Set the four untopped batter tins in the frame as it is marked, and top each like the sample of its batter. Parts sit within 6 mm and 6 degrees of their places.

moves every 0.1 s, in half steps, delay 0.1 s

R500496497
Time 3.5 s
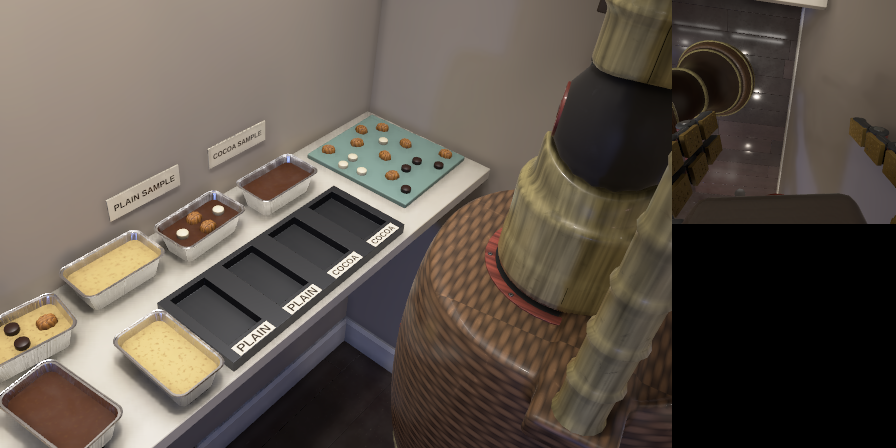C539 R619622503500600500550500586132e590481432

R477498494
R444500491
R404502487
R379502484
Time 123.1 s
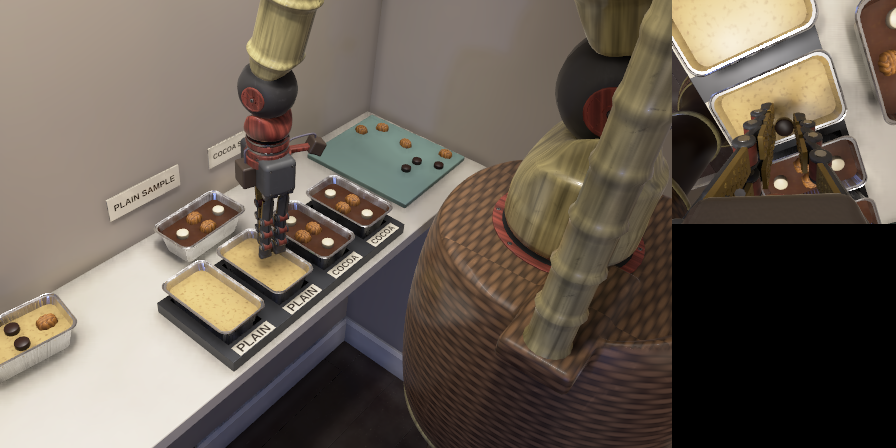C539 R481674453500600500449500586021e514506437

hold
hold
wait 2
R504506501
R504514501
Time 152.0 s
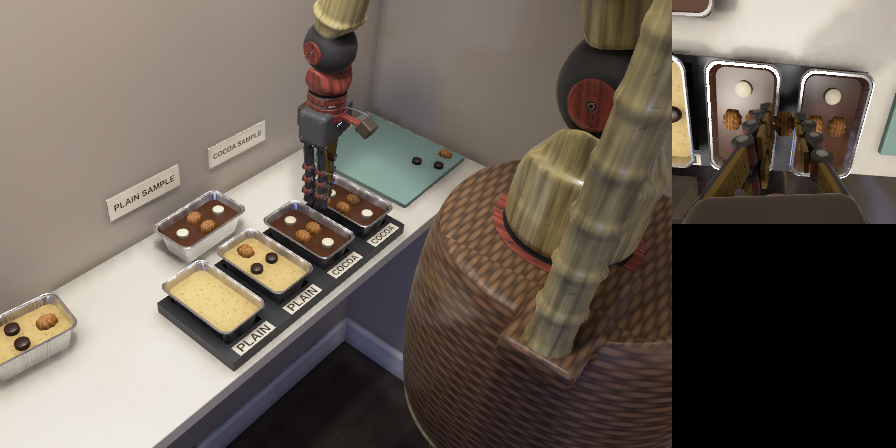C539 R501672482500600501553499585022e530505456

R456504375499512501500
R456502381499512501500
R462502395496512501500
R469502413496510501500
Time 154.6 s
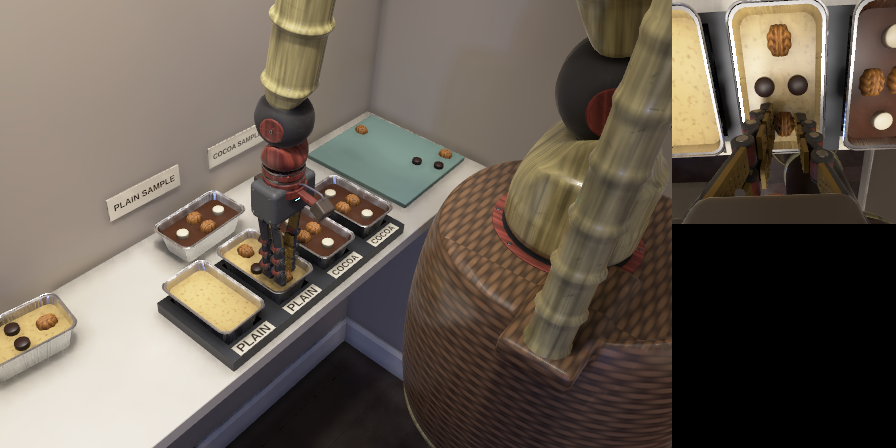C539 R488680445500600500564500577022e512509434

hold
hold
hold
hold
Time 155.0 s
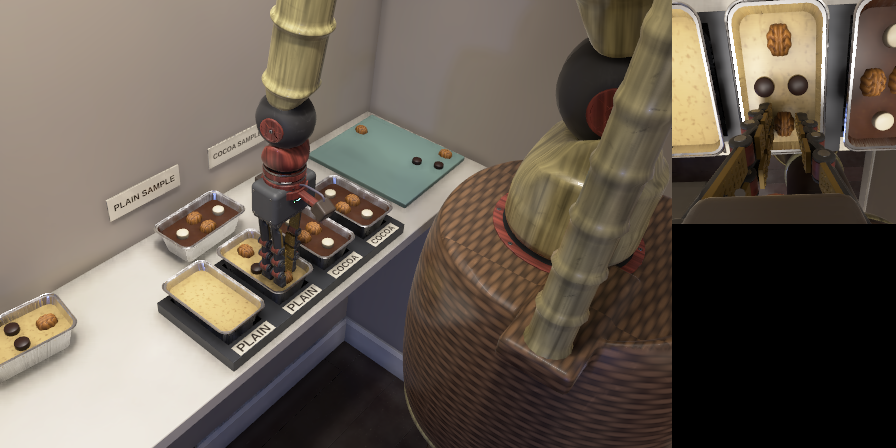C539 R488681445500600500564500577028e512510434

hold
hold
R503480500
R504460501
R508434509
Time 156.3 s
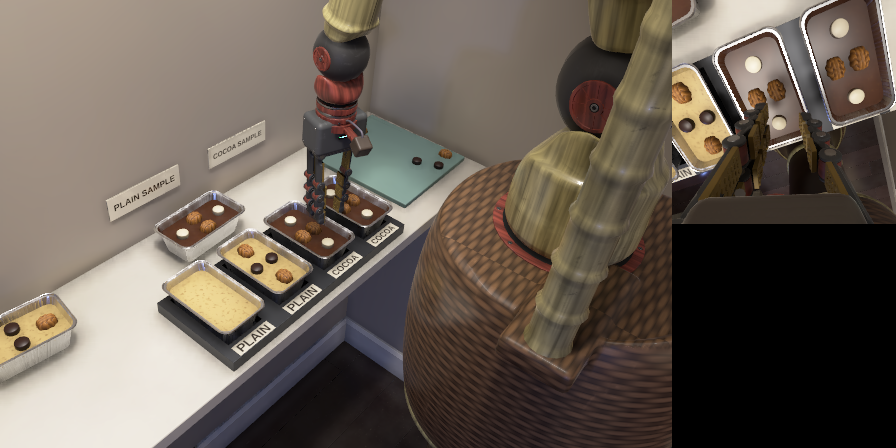C539 R507668474499600499587501550033e531500448

R574508604503538497500
R575510606501538499500
R574508607501538499500
R574512607501538499500
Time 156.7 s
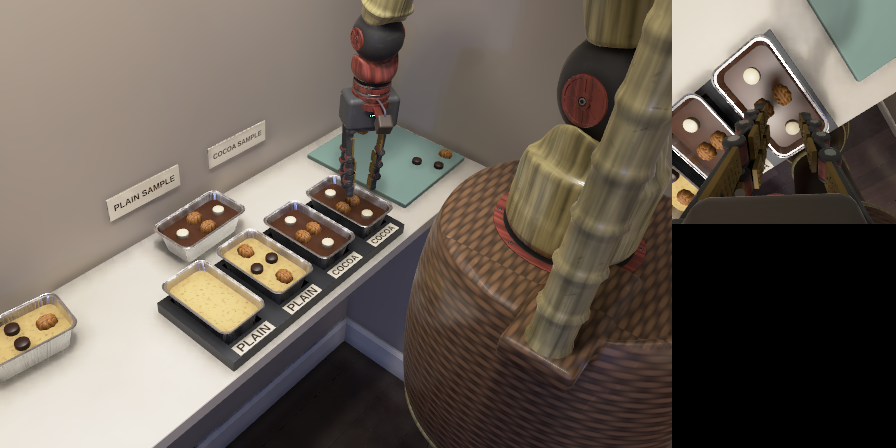C539 R522670496499600499597501525033e541503462

R572516606501538499500
R572520603501536499500
R572522603503536497500
R571526601503536497500
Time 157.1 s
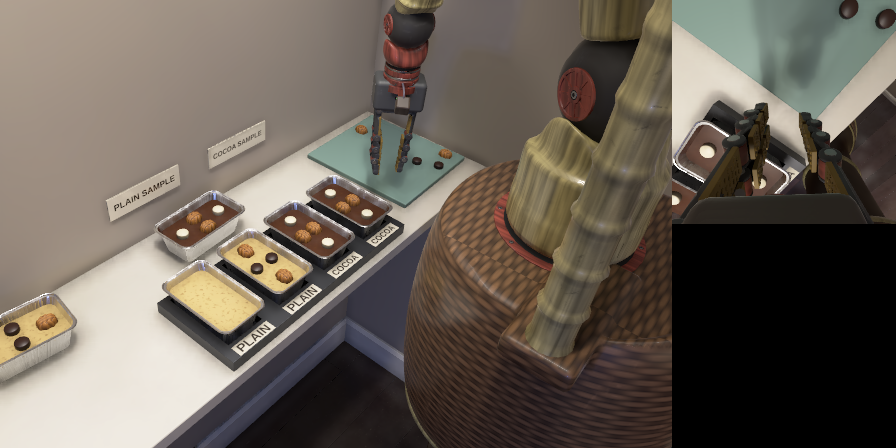C539 R536674518499600499600501499033e551509475

R567526597501536499500
R560522587501532499500
R551518570503526497500
R538512553504520499500
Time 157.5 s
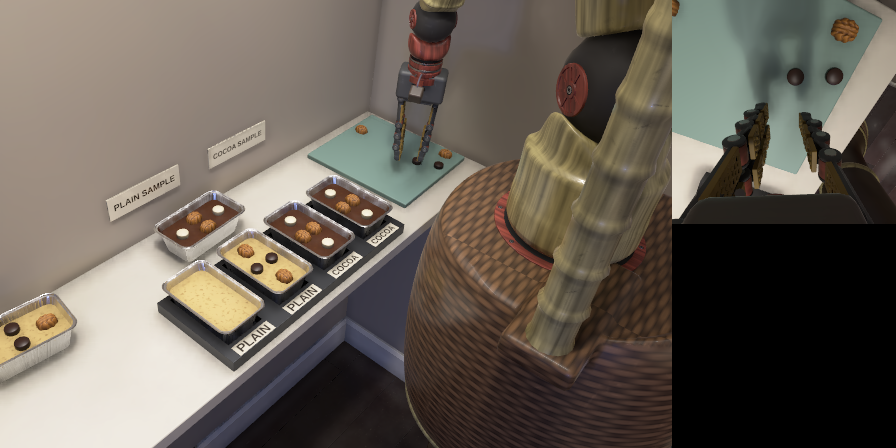C539 R549680537499600499597500475033e560518486

R525508534503514500500
R514502517
R507500504501502499500
hold
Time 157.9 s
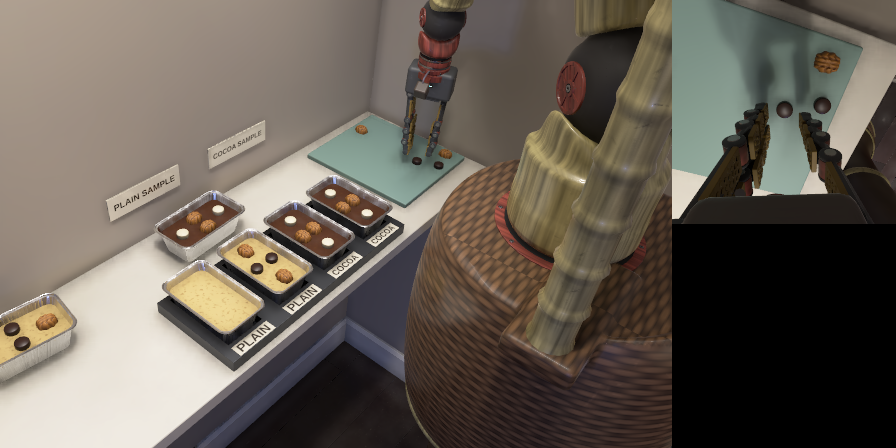C539 R554682544499600500594500467033e564522490

hold
hold
R500496497
R499496496
hold
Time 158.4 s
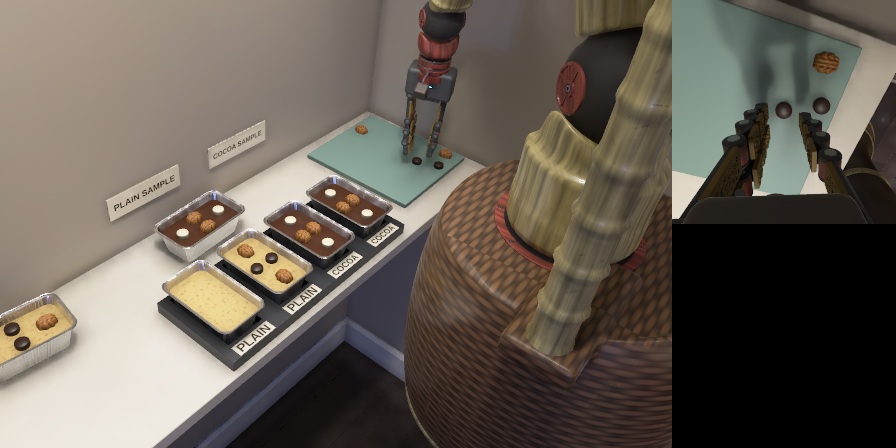C539 R554682544500600500594500467033e564522490

R499496496
hold
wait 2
R500504497
R501514496
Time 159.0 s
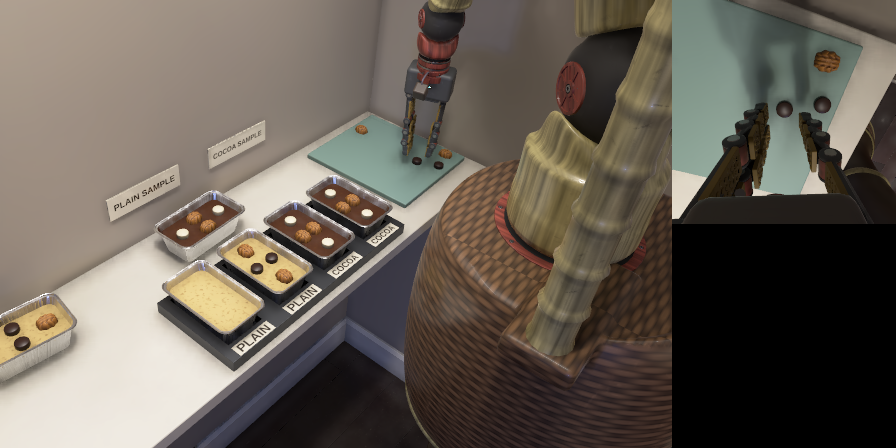C539 R554682544500600500594500467033e564522490

R501524496
R501526499
R500518500
R500510497
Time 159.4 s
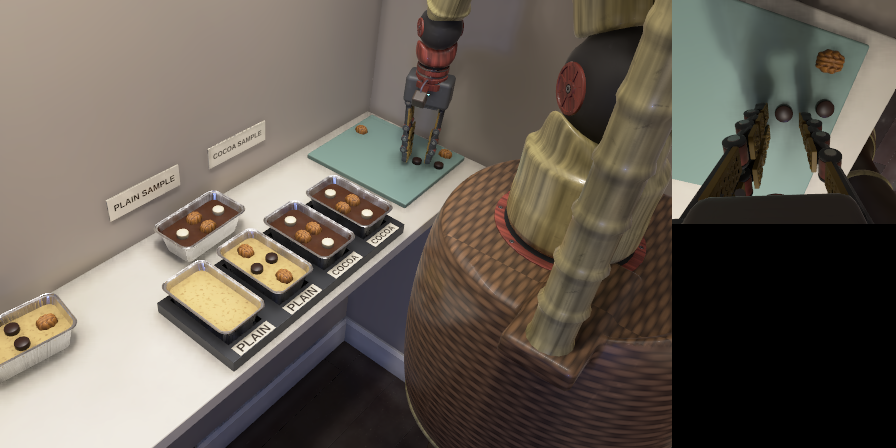C539 R554687544500600500594500467033e563526492

hold
hold
R500496497500500500485
hold
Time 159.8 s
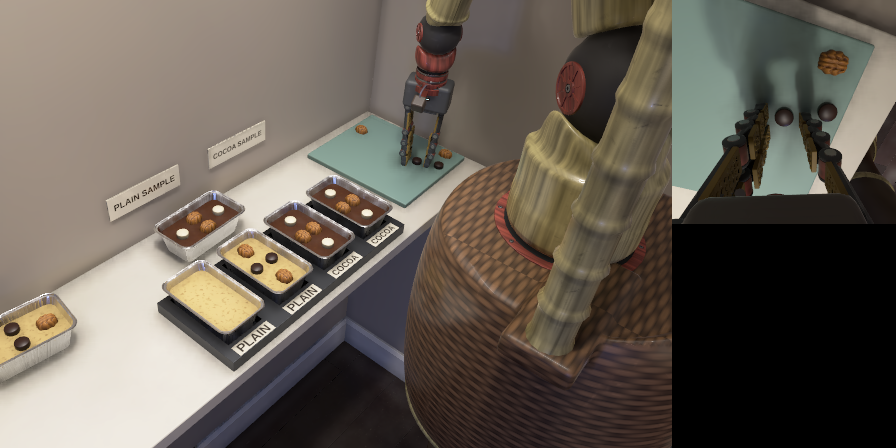C539 R554688544500600500594500467033e563527493

hold
hold
hold
hold
hold
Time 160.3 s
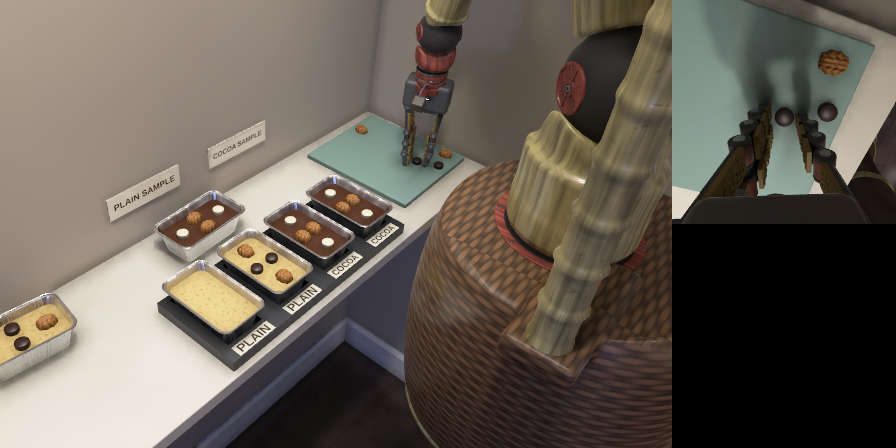C539 R554689544500600500594500467022e563527493

hold
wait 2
R500480497
R499462496
R490436484
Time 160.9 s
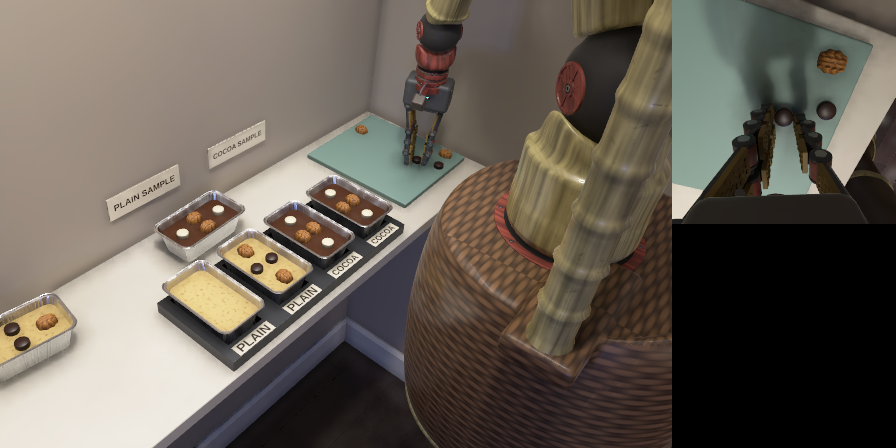C539 R554687544500600500594500467021e563527492

R476426464
R451440436
R430468409500500500500
R419488394
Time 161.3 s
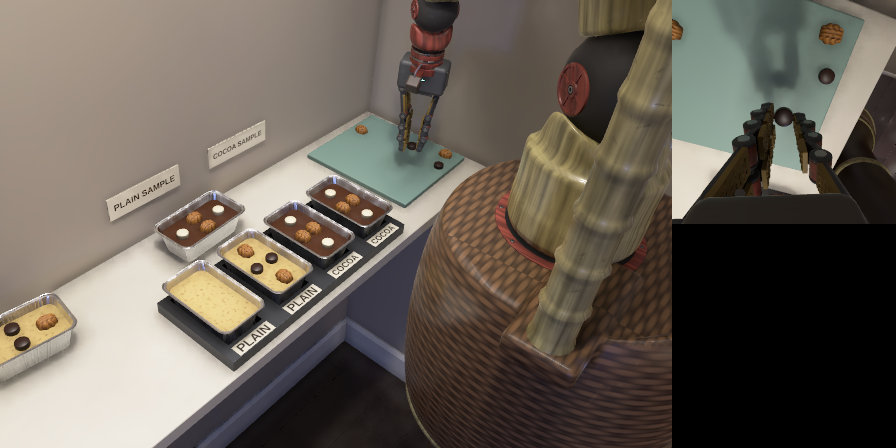C539 R547674535500600500594500467021e561515484

R417490394
R418490393
R418490393
R417490391
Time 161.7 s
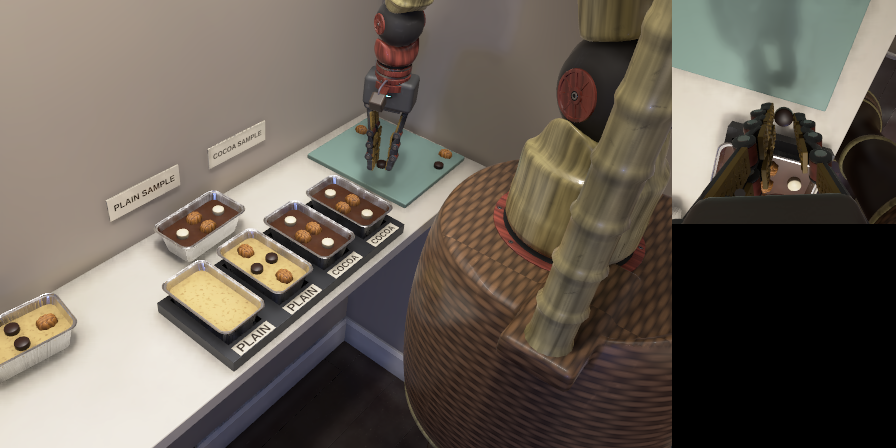C539 R529673513501600501594500467021e549508474

R417492391
R417494391
R418496393
R418498393
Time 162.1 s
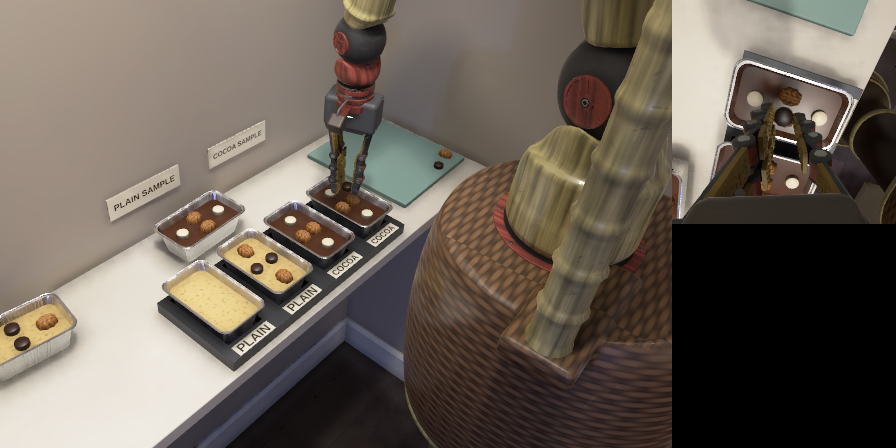C539 R512671491501600501594499467021e537505461

R418500393
R418500393
R417500394
R418500393
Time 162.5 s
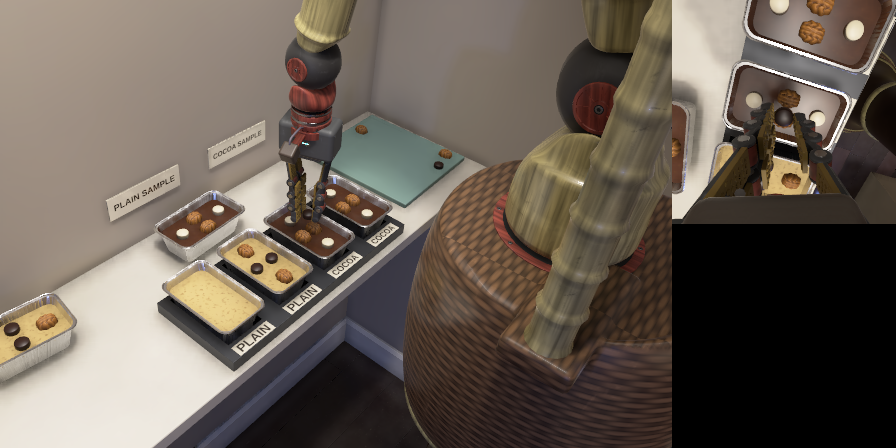C539 R494672469501600501594499467021e525504448

R419502394497500503500
R418504396
R421506399
R429506410
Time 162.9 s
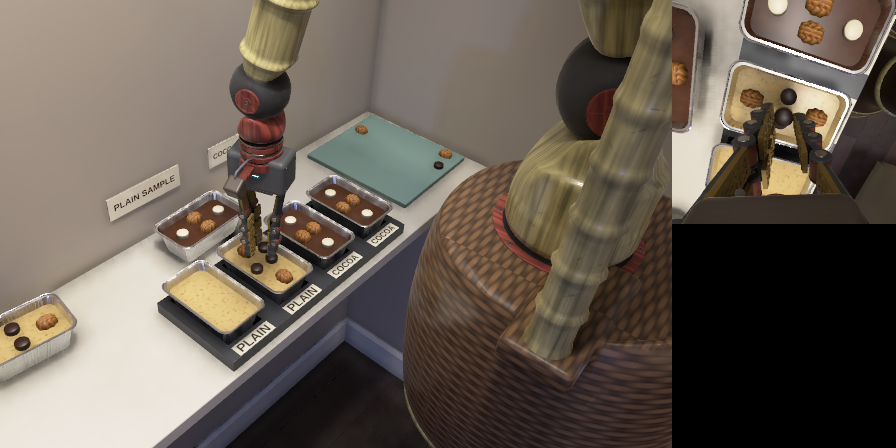C539 R477673447501600501594500467021e514505434

R439504423
R457502441
R469500460
R486500480
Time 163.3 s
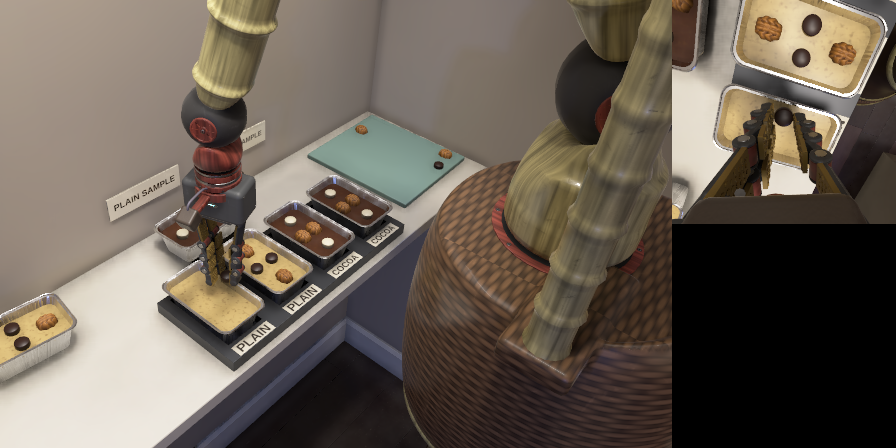C539 R465674432501600501594500467021e507508423

hold
hold
R501496501
hold
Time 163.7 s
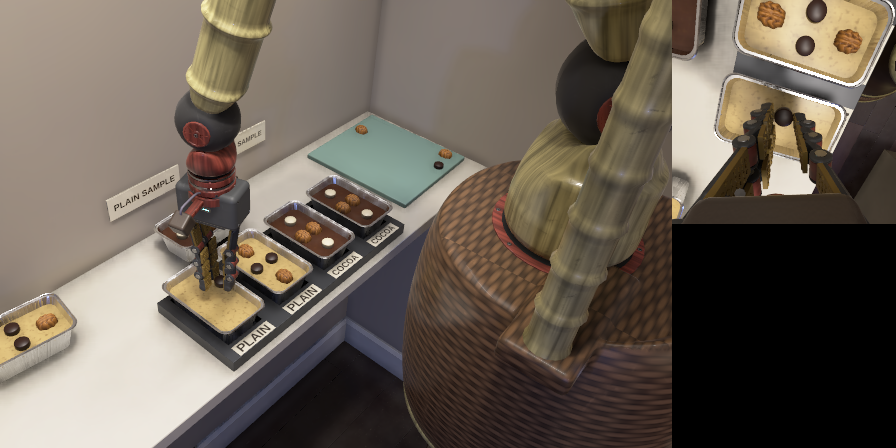C539 R464674431500600500594500467021e505508421

hold
hold
R504496501
hold
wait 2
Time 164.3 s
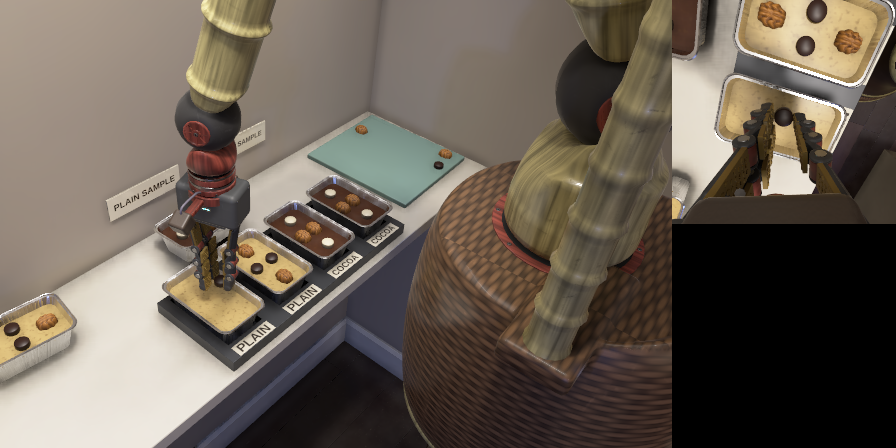C539 R464674431500600500594500467021e506508422

R501506501
R501516501
R504524501
R504526501
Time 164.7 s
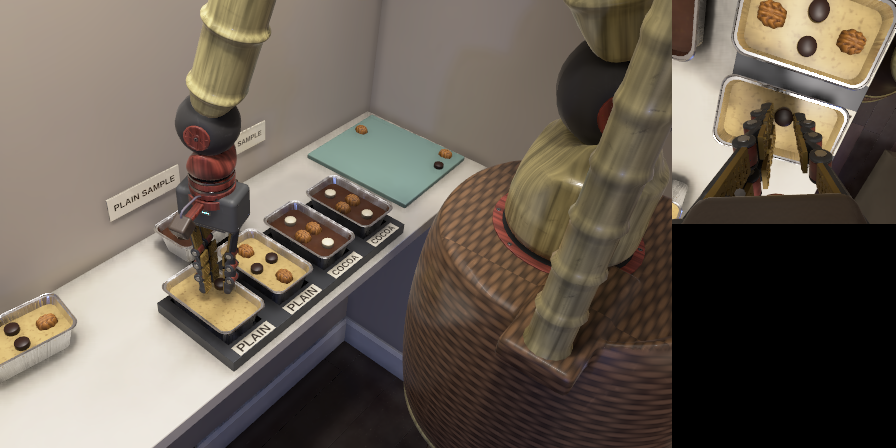C539 R464677431500600500594500467021e504510422

R506520500
R503510500500500500506
hold
hold
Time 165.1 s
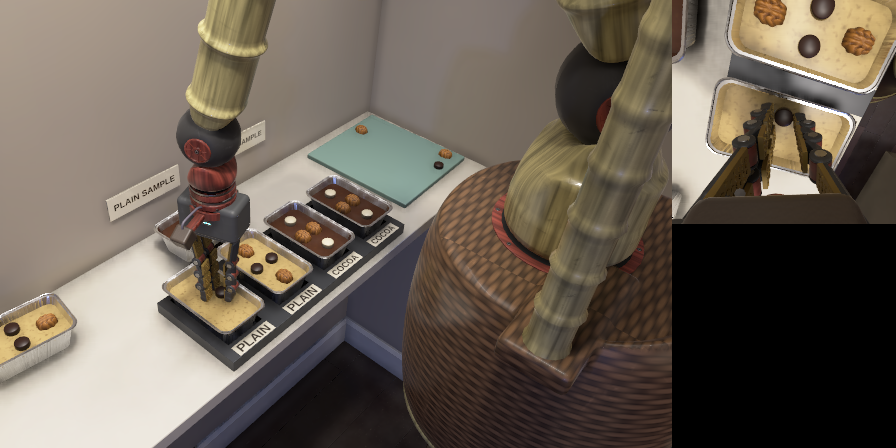C539 R464681431501600500594500467021e502514423

hold
hold
hold
hold
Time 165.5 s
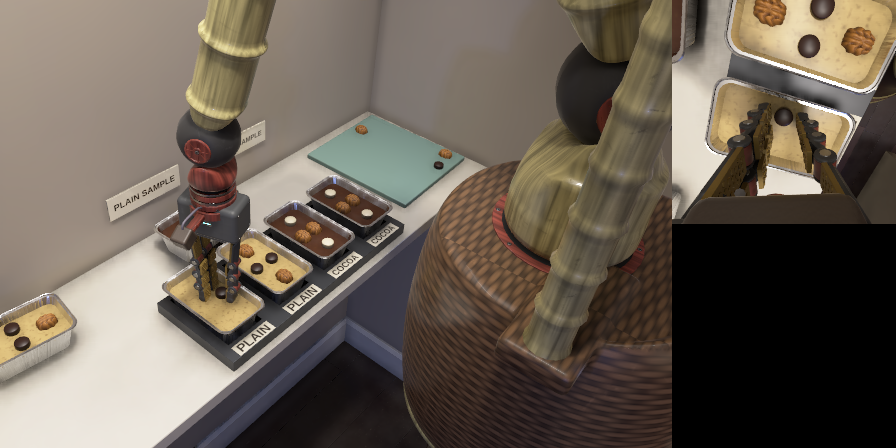C539 R464681431500600500594500467027e502514423

hold
R503480500
R504460501
R514436511
R531430529500500500506
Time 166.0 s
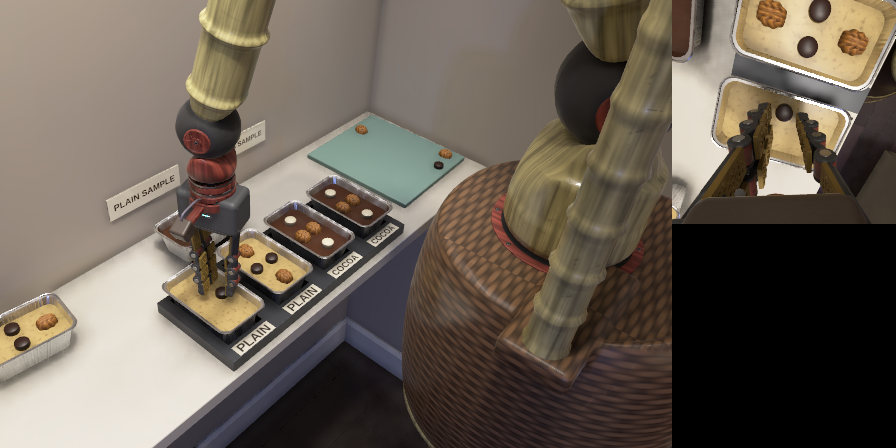C539 R464676432500600500594500467027e504511422

R554450559
R577482582500500500500
R589502595
R589504597
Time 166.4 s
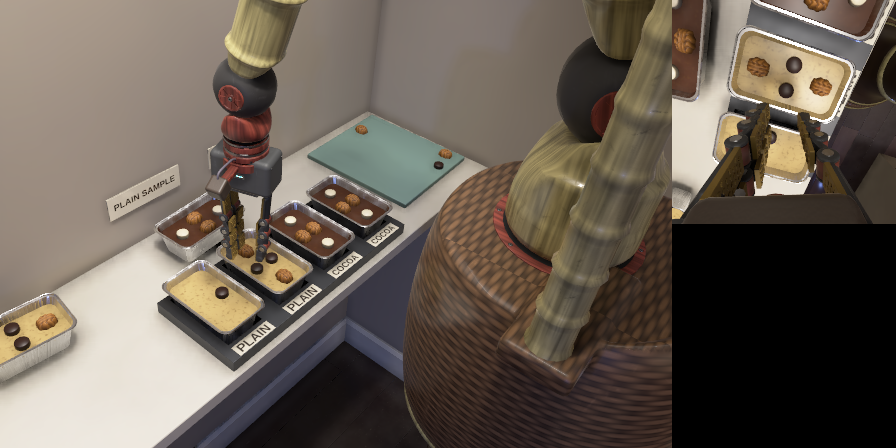C539 R476668444499600500594500467032e514502428

R589504597
R591504596
R591504596
R592504595
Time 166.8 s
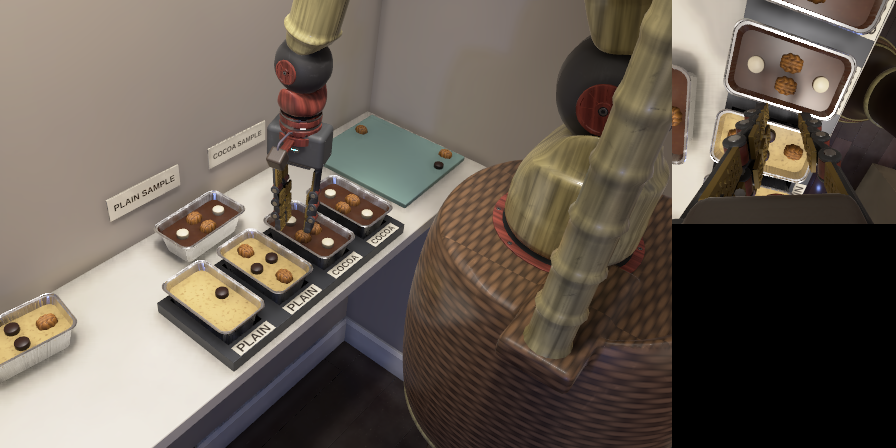C539 R494669465499600499594500467033e523501442

R591504596
R591504596
R591506599
R591506599
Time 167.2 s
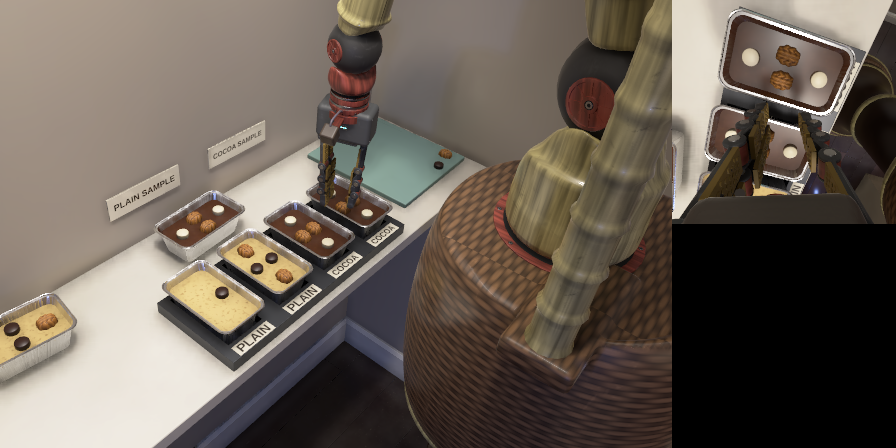C539 R513670484499600499594501467033e535502455

R591506596
R591506596
R589510597
R588514596
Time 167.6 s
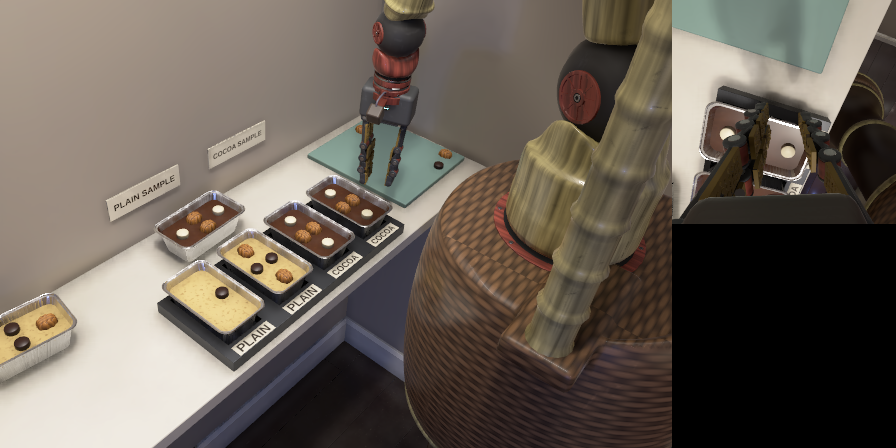C539 R531672505499600499594501467033e547505468

R588520593
R588522593
R586524592
R584522589
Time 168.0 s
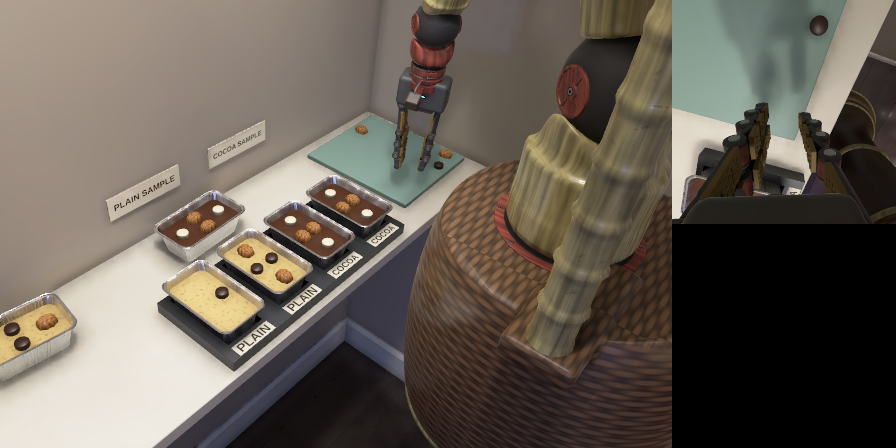C539 R549676524499600499594501467033e559511479

R574520579
R563516567
R546512547
R531506532
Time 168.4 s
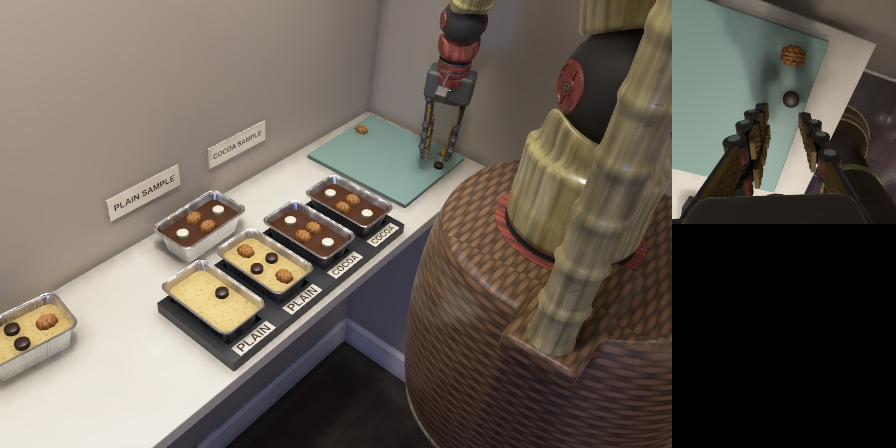C539 R564681540499600499594501467033e569519488

R514502514
hold
R501496499
hold
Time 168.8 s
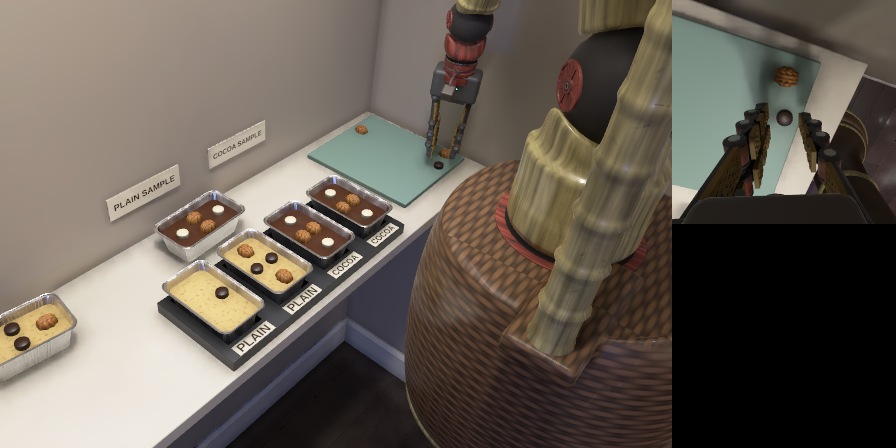C539 R566682544499600500594500467033e572521491

hold
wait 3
R499496496
hold
hold
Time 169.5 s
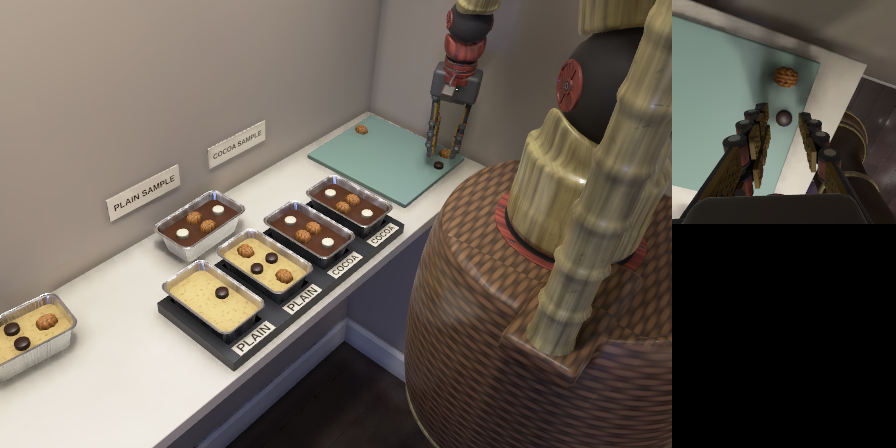C539 R567682543500600500594500467033e572521490

hold
R501506499
R501516499
R501524499
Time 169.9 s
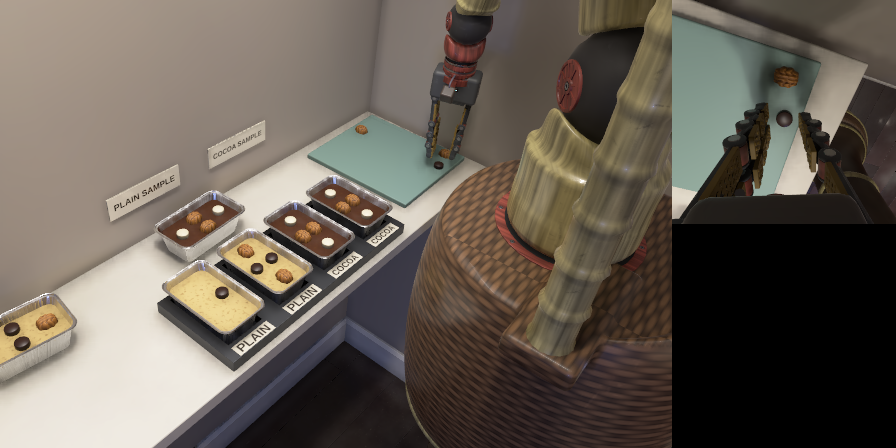C539 R567683544500600500594500467033e572522491

R500526497
R501520496
R500510497
hold
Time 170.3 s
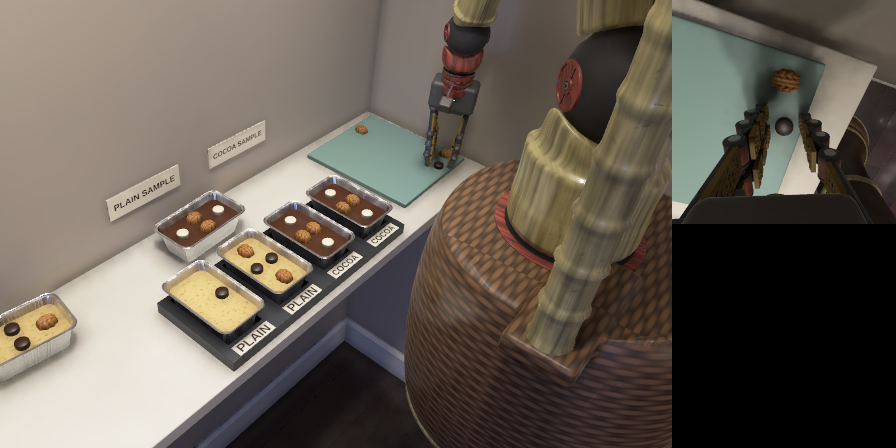C539 R567688544500600500594500467033e571526493

hold
R500496497500500500486
hold
hold
hold
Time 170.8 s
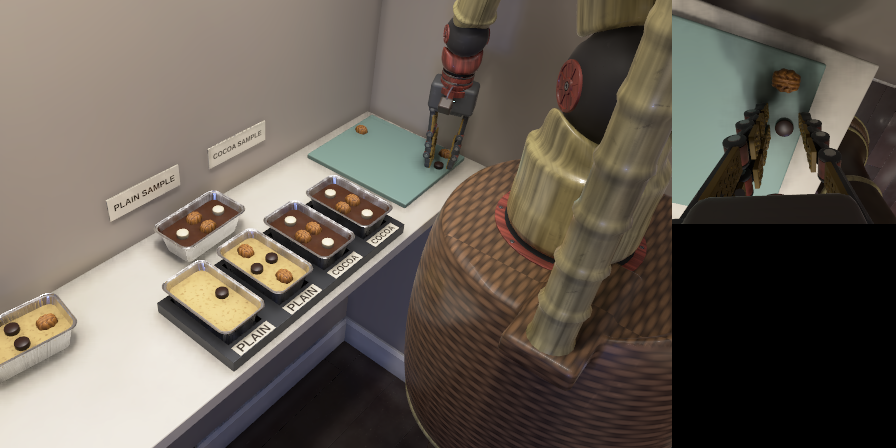C539 R567689544500600500594500467031e571527493

hold
hold
hold
hold
R500480497
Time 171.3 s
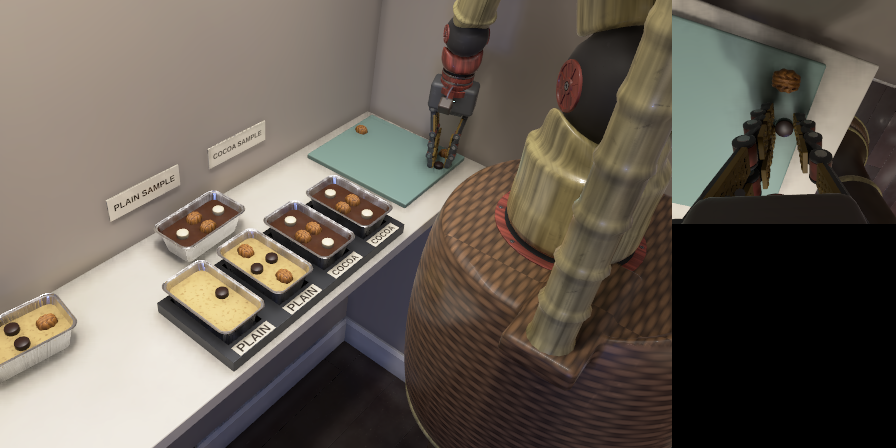C539 R567689544500600500594500467021e571527493

R500462494
R490438484501502499500
R475426466
R446442438500504500500
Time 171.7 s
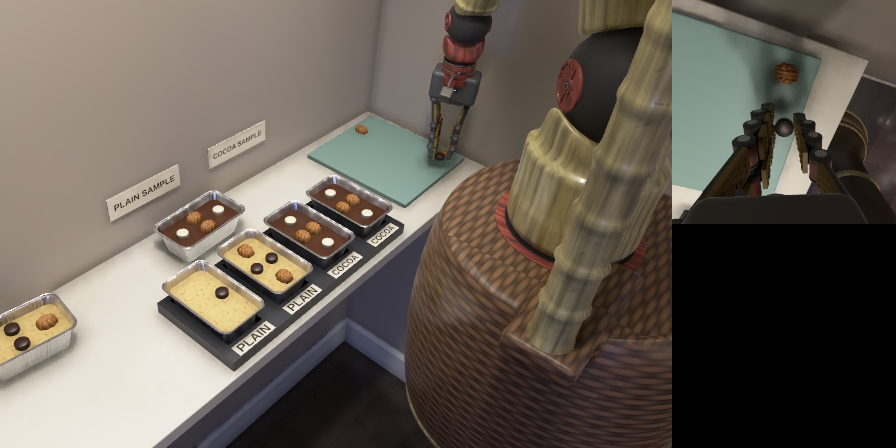C539 R565680542500600500594500466021e571521490

R422470414499508501500
R411488400499508501500
R409488401500508500500
R411490397499508501500
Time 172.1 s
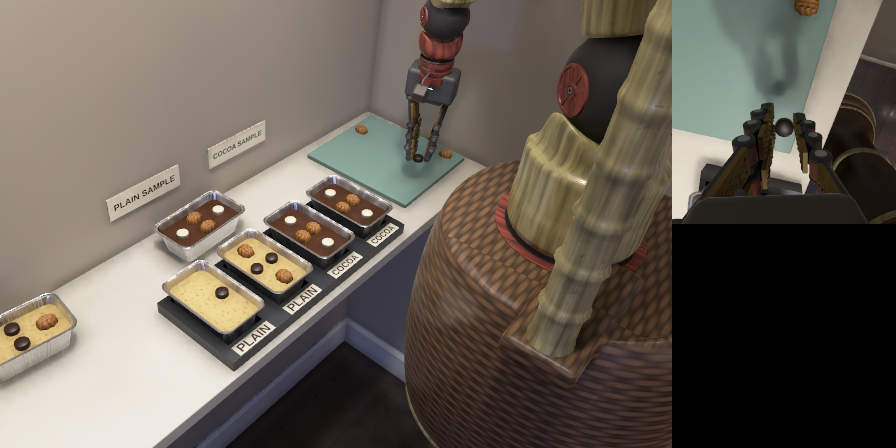C539 R549674525500600501592500462021e562511480

R411490397499508501500
R411490397499510501500
R409490398499510501500
R409494398499508501500
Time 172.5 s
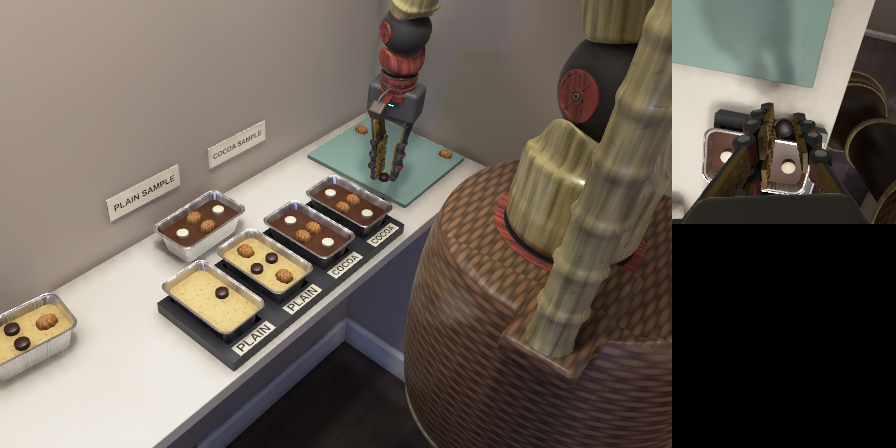C539 R531672504501600501590500456021e549506470

R409496398499508501500
R409498398497508503500
R409498398497508503500
R409498398499508501500
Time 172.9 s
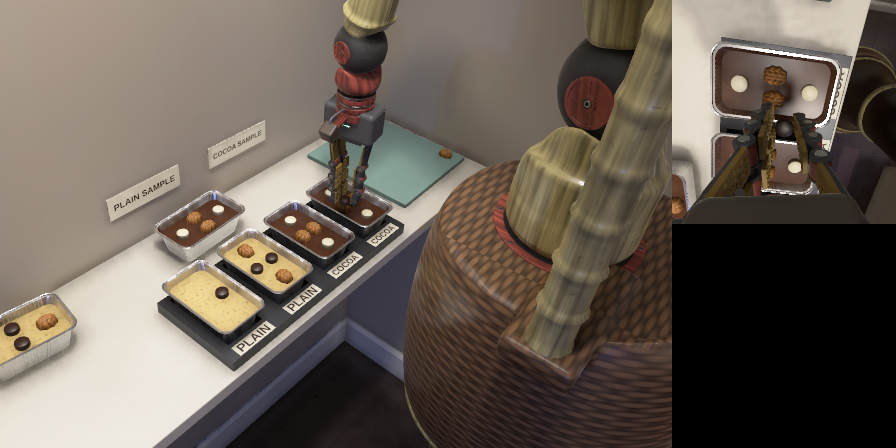C539 R512672483501600501587500451021e536503458

R409500398499508501500
R411500400497510503500
R412500398497510503500
R411502400497508503500
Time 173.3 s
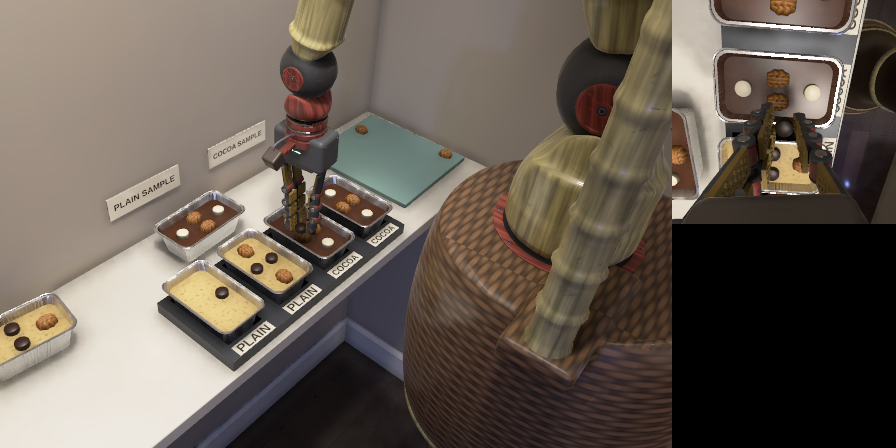C539 R493672463501600501584500445021e523503444

R411504400497508503500
R411504403497508503500
R414504406499508501500
R422502414499508501500
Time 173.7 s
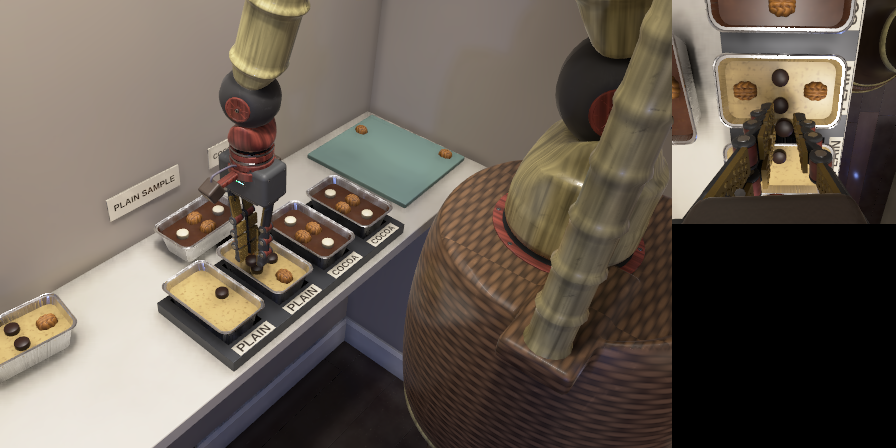C539 R474673442501600501580500440021e512506430

R436502426497508503500
R451500444
R469500463
R482498481499502501500
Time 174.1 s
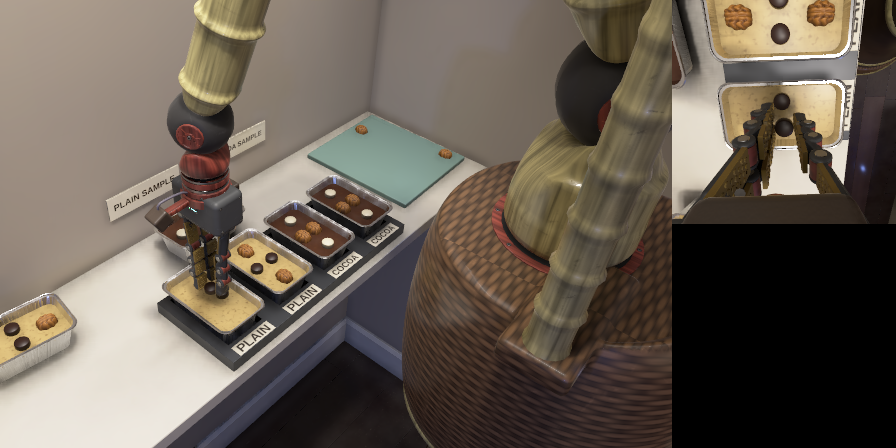C539 R461674428501600501578500437021e505508420

hold
hold
R503498500
hold
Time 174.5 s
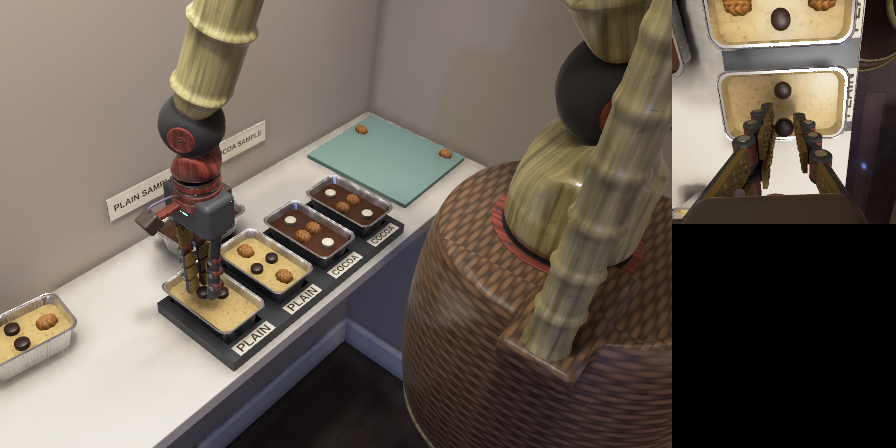C539 R460674427500600500577500436021e503509419

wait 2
R504498501
hold
R504496501
hold
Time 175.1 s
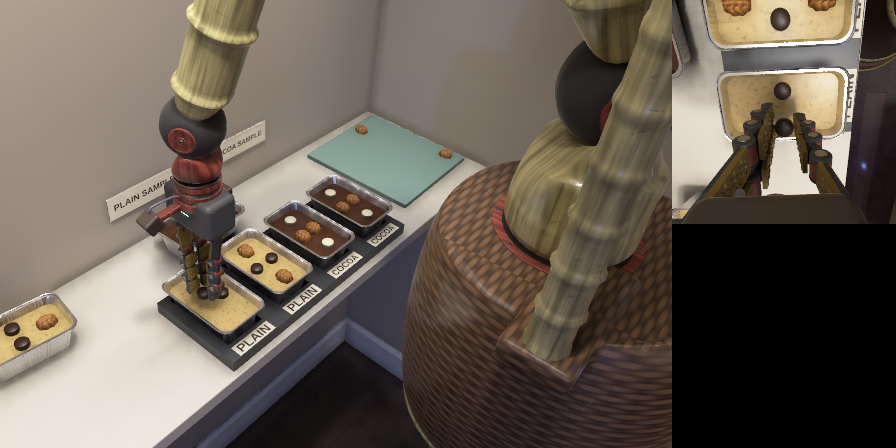C539 R460674427500600500577500437021e503509419

hold
R503506500
R503516500
R503524500
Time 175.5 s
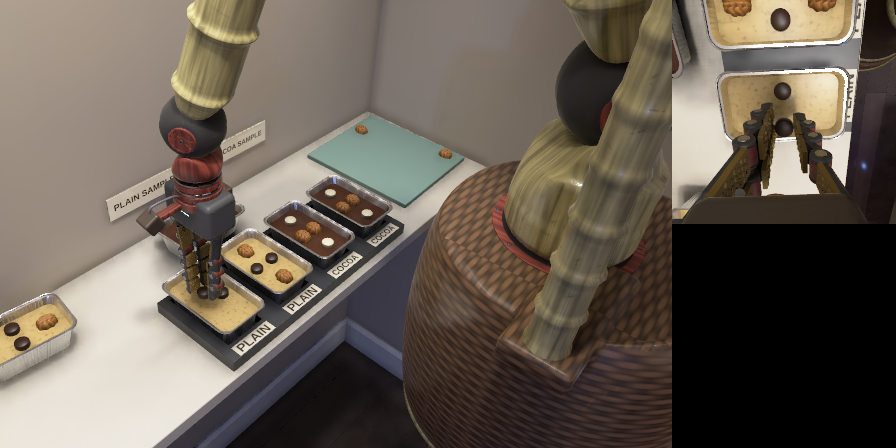C539 R460675427500600500577500436021e503510419

R503524500
R504518501
R503510500501500501506
Re501510501
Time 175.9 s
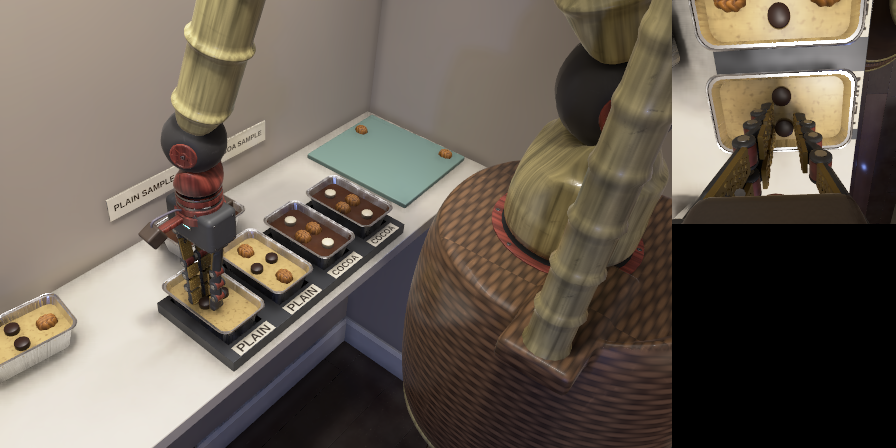C539 R460680427501600500577500436021e500514419

hold
R503496500499500501500
hold
hold
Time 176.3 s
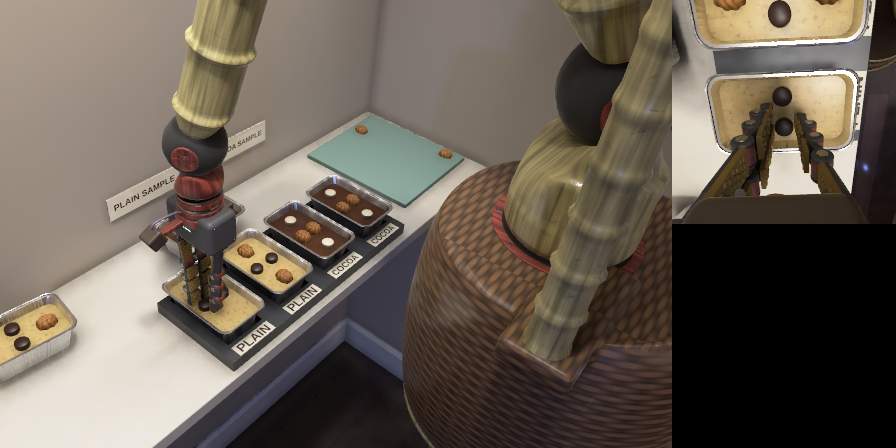C539 R460681427500600500577500436026e501514419

hold
hold
R503478500
R504458501
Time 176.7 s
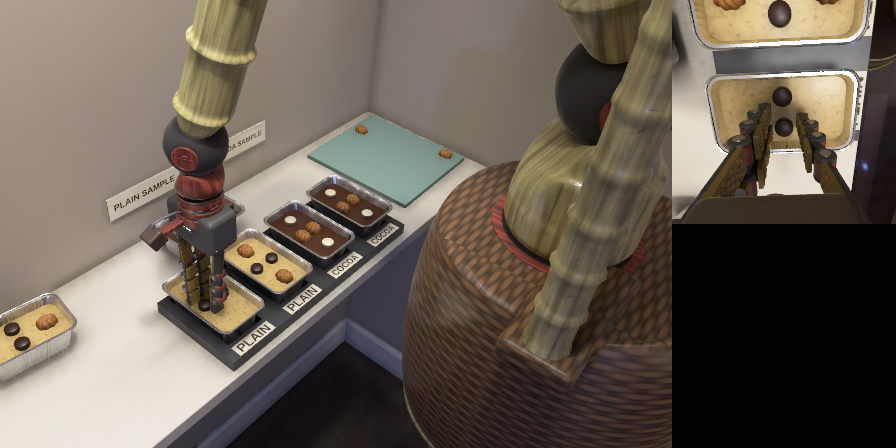C539 R460681427500600500577500437027e501515419

R507432513500498500500
R518422530500492500508
R533444568500482500500
R550478605501470499500
